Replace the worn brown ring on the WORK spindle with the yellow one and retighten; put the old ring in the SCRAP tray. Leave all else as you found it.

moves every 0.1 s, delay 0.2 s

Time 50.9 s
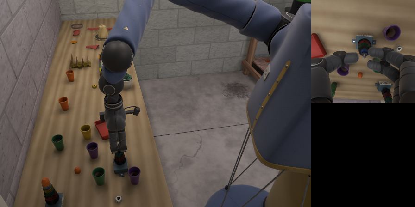C538 R468673411500600500519500402018t500479659i515519660m485520660e497551508

hold
hold
Rt500504500i500496500m500496500
Rt500505500i500495500m500495500
Rm500495500
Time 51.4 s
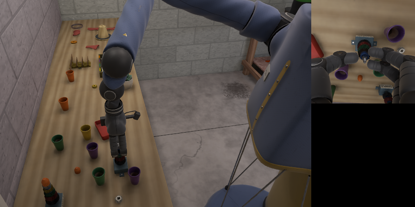C538 R468677411500600500519500402017t500479659i515519660m485520660e497552508

Rt500504500i500495500m500495500
Rt500503500i500495500m500495500
Rt500503500i500495500m500495500
Rt500499500i500495500m500499500
R501500499i500494499m500500499
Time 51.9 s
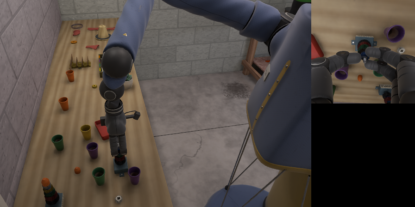C538 R468676411500600500519500402005t500485659i515513660m485513660e497552508

Rt500502499i500499499m500498499
Rt500504497i500499498m500497498
Rt500504498
Rt500504498i500498499
hold
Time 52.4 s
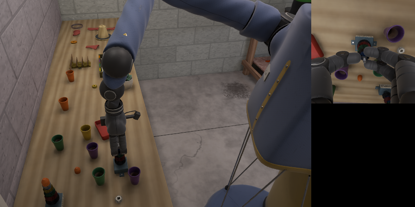C538 R468676411500600500519500402004t500485658i515510660m485513660e497552508

hold
R501498499
R501495499e501496500
R501489499
R501484499500500500500
R500481499
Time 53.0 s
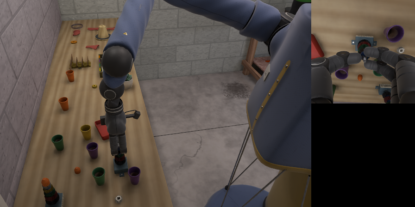C538 R468674411500600500519500402003t500485658i515510660m485513660e498550508

R501478499t500504498i500498499m500495498
R503478501
R505480504
R509489510t500505497i500497498m500494497e505493511
R514500515e504498516
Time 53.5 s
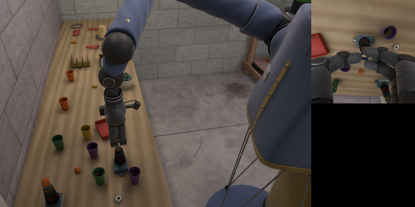C538 R469664412500600500519500402003t500485658i515510660m485513661e500544511

R518513519e502507521
R520525522
R520534522
R519539521
R518541520e496527517
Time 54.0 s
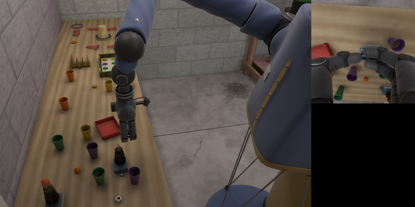C538 R478673423500600500519500402002t500486658i515509658m485513661e501549521

R517540518e497525516
R514536514e497524513
R511530511e497523509
R507521506e498515507
R503512501
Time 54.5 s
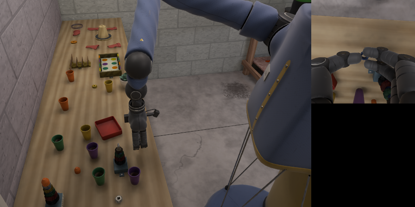C538 R486694433500600500519500402002t500486658i515509658m485513661e499562529

R502505500
hold
hold
hold
R500501499
R500504499t500504498i500499500
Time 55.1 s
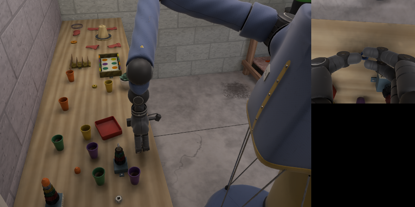C538 R487698434500600500519500402002t500486658i515509658m485513661e499564529

R501507499m500495497
R501509499
R501507499
R500504499t500503498m500496498
Rt500501499i500499500m500499499
